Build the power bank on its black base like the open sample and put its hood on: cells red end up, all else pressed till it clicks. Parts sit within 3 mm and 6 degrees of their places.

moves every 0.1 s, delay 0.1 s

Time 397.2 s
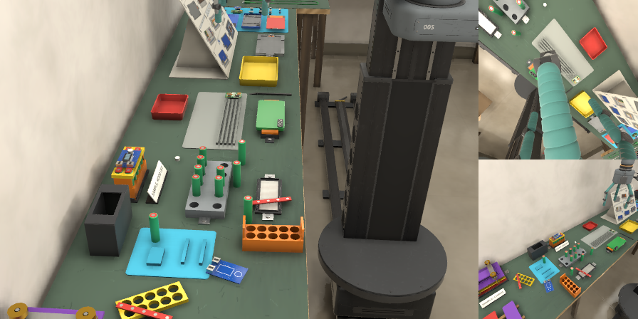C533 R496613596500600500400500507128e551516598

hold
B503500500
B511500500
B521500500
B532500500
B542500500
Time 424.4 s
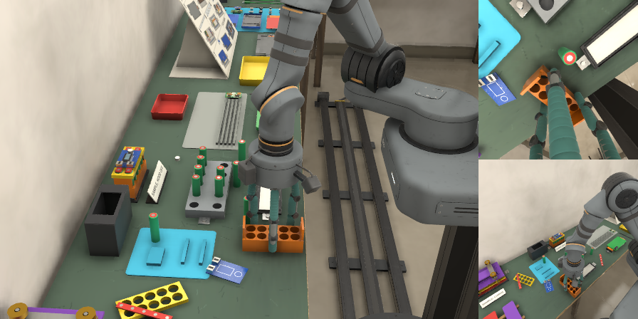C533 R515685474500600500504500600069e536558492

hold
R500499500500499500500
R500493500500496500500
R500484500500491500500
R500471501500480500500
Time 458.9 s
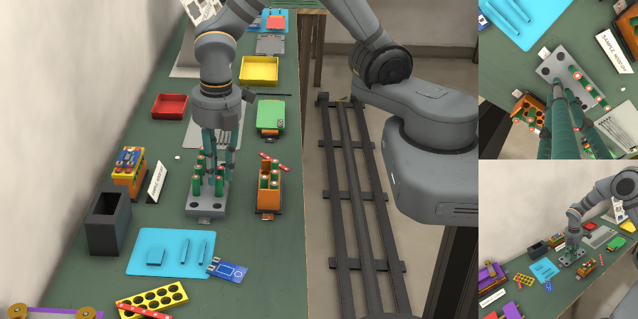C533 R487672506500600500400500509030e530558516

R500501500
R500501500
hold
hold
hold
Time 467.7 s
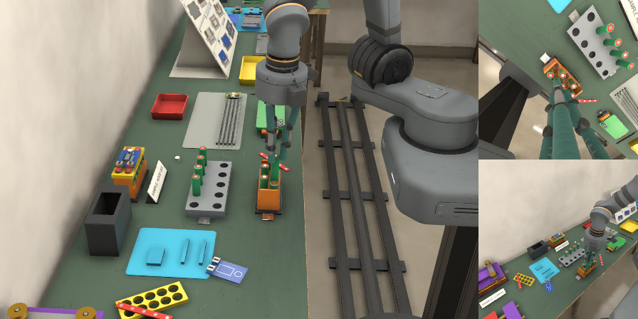C533 R518661506497600501400497508017e558546521

R501512501
R500509500
R500509500
R500510500
R500510500
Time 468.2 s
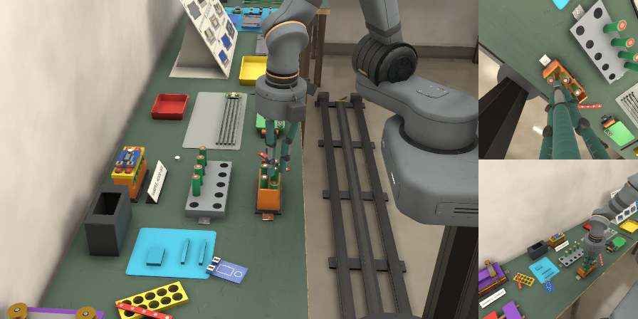C533 R518667506497600501400497508017e554547520

R500506500e499503501
hold
hold
hold
hold
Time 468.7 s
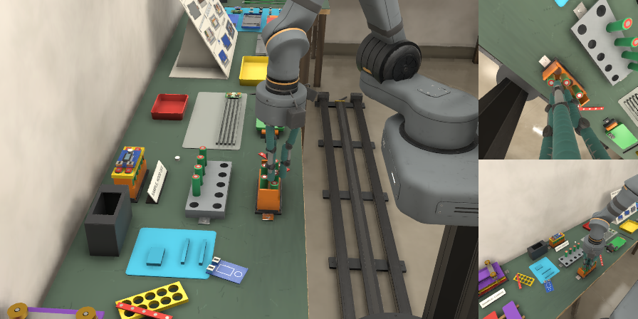C533 R518670506497600500400497508017e553549520

hold
R500500500500500500510
R500500500500500500507
hold
R500500500
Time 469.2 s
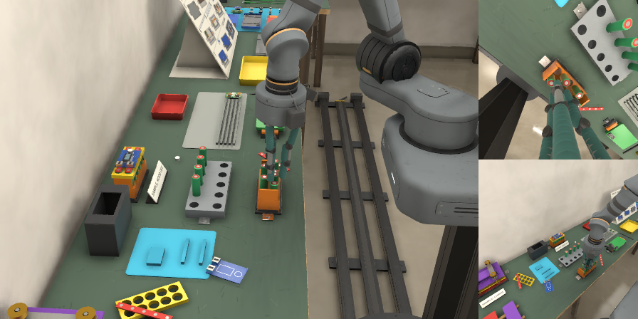C533 R518670506497600500400497508021e553549520

R499497500
R497490500
R486487500500500500506
R468490501500500499500
R454495501
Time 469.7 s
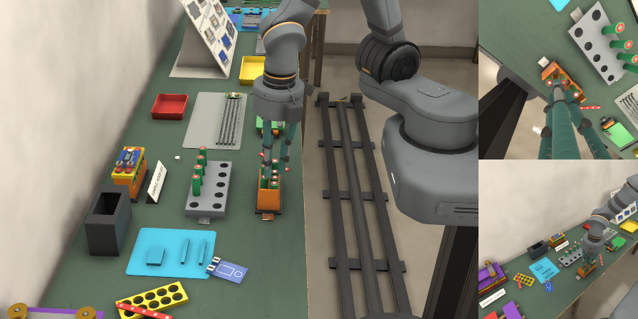C533 R515666506497600500400497508024e554548521

R448497501500500499500
R449496501
R450495502500500500500
R452497501
R457500501500500500500
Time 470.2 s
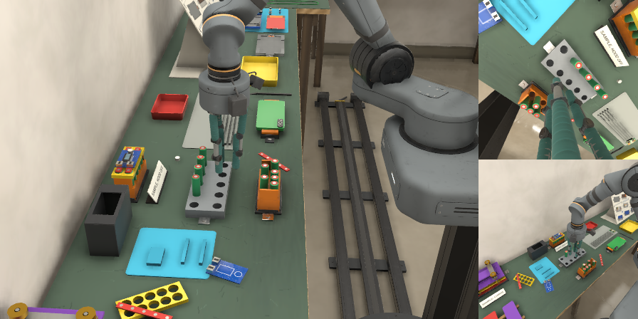C533 R489663507500600500400500508030e535555518

R471504501
R486508501
R496508500
hold
hold
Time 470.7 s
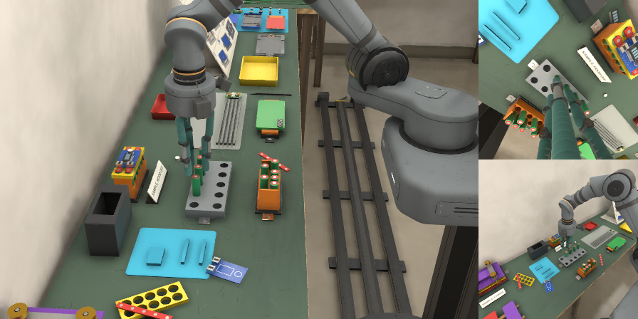C533 R475666507500600500400501508030e524561516

R500500500
hold
R500503501
R501508501501500500500
R501511501
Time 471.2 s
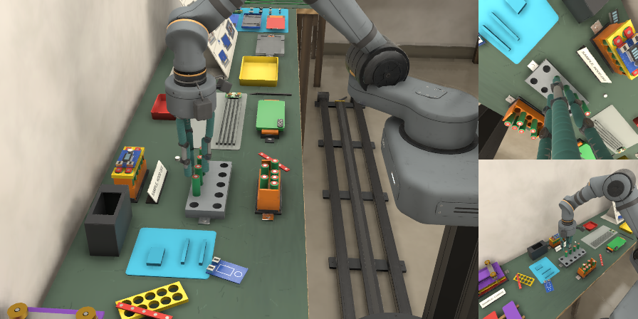C533 R475667507500600500400500508030e524561516

R500511501
R500510501
R500508500
R500504500500500500470
R500502500
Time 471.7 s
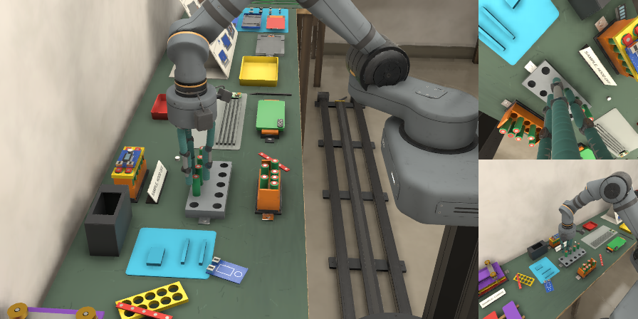C533 R475672507500600501400500508030e522563515

hold
hold
hold
hold
hold
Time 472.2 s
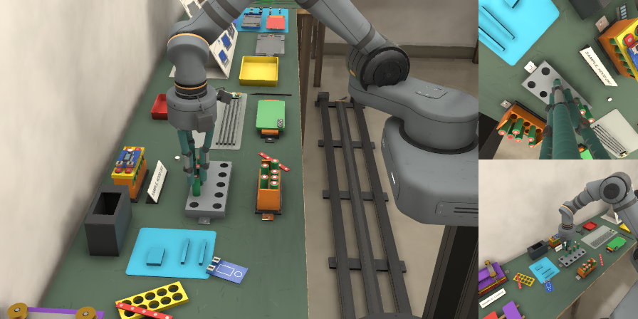C533 R475673507500600501400500508017e522563515

hold
R500496500
R500488500
R501476500
R504464501
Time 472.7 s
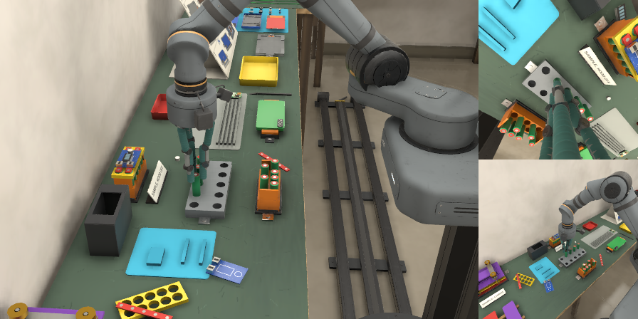C533 R475670507500600501400500508017e523562516

R516464504500500500500
R534475507
R547485510
R552490512
R552493512
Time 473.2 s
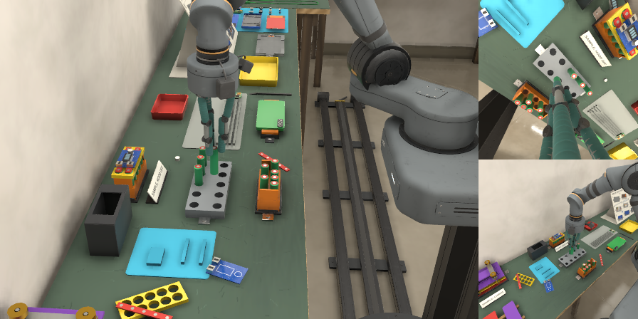C533 R488655510498600501400498508017e539552520

R552494512
R549495511
R542498509
R530503507
R515508503
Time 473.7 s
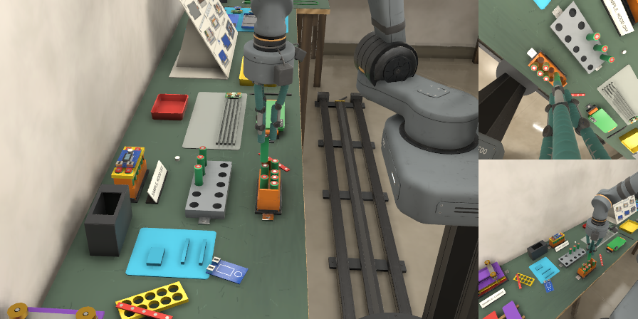C533 R515652516498600500400498508017e563545527

R505509501
hold
hold
hold
R500505499
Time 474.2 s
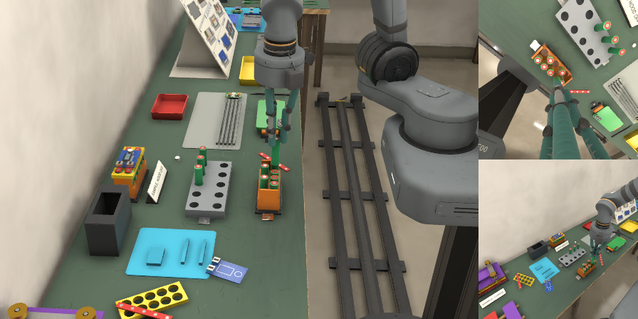C533 R519655517500600500400500508017e564545527

R500512498
R500519498
R500522499
R500518500
R500512501
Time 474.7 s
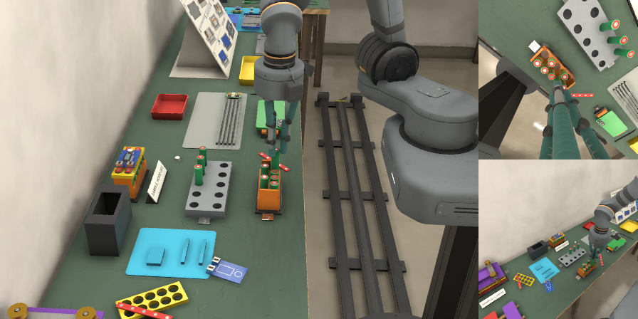C533 R519662517500600501400500508017e559546526

R501508500e496504501
R500508500e497504502
R500509500
R500510500
R500507500
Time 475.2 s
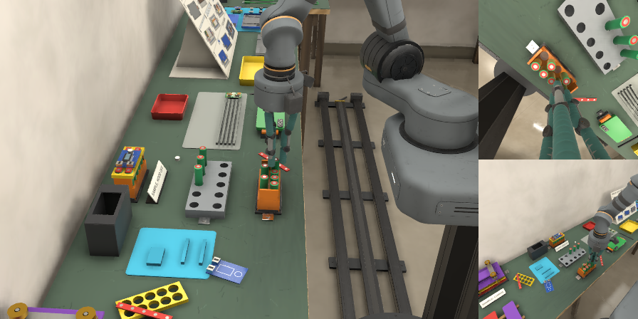C533 R519668517500600501400500508017e555548525

hold
hold
hold
R500500500500500500510
R500500500500500500507
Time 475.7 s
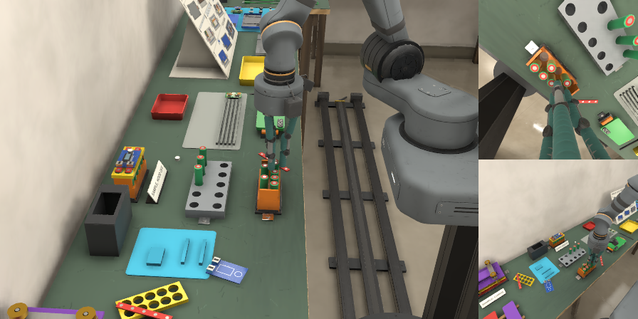C533 R519670517500600500400500508017e553549525

hold
hold
R499500500
R498494500
R493488500500500500506
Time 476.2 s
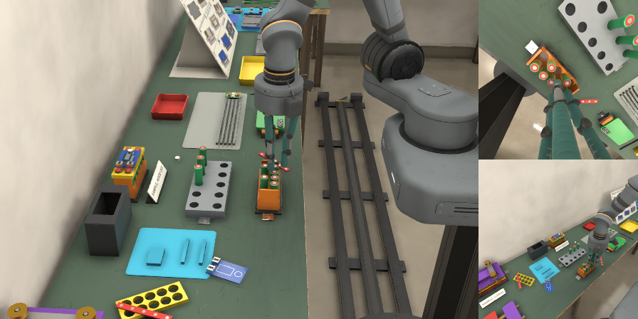C533 R519670517500600500400500508024e554548526

R477488500
R460492500
R450496500
R448496500
R449495500
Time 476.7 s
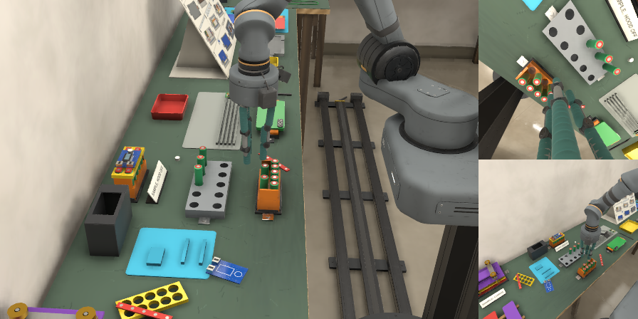C533 R503665517500600500400500508030e546551525

R450496500500500501500
R455499501
R463502501
R478506500
R491509500
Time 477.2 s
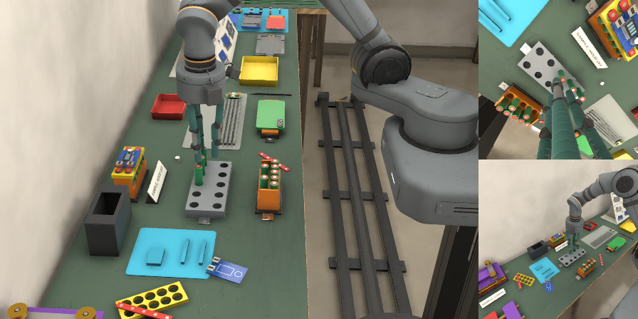C533 R478664517501600500400501508030e528559522

R498506500
hold
R501500500
hold
R500501500
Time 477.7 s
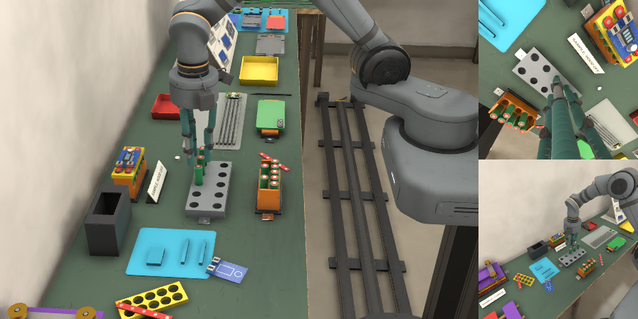C533 R476666517500600500400500508030e526560521

R500505501
R500510501
R500512501
R500511500
R500508500
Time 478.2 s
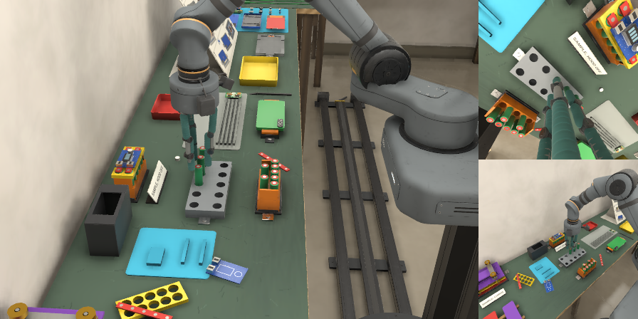C533 R476670517500600500400500508030e524562522

R500506500500501500470
R500503500
R500502500
hold
hold
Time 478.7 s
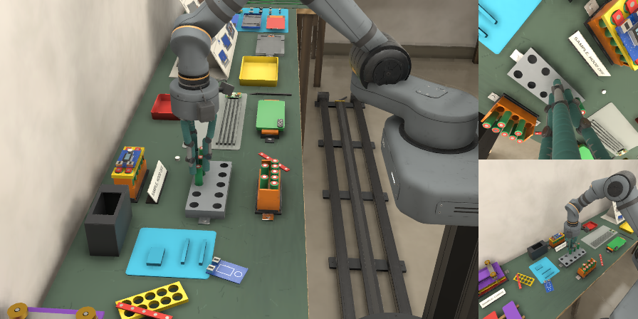C533 R476673517500600500400500509018e523563521

hold
R500500500
hold
R500499500
R500493500
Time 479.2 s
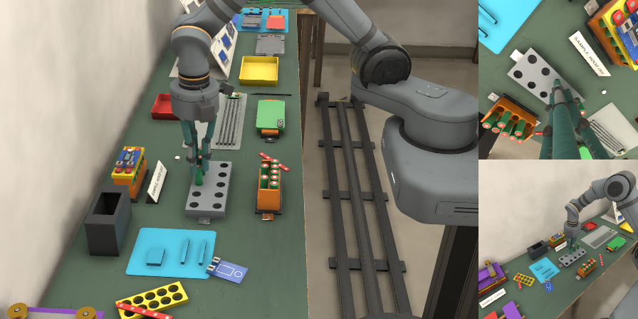C533 R476673517500600500400500509017e523563521

R500484500
R501472499
R506465497
R519469492
R534478486
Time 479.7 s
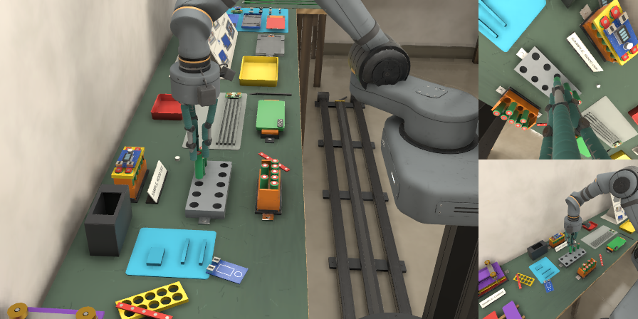C533 R477662517499600500400499509017e528558521

R542486482
R545490480
R545493479
R543494480
R538496483
